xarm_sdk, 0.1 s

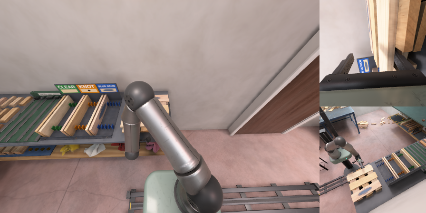R 439 295 107, 98 3 -17, -17 0 -99, 96. Base. Camera 11 148 738, 67 -2 -74, -3 -100 0
arm.set_servo_cartesian([439.4, 294.9, 107.3, -99.8, 0.1, -88.2])
arm.set_gripper_position(744)
base.move(0.0, 0.0, 0.0)

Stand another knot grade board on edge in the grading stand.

arm.set_gripper_position(435)
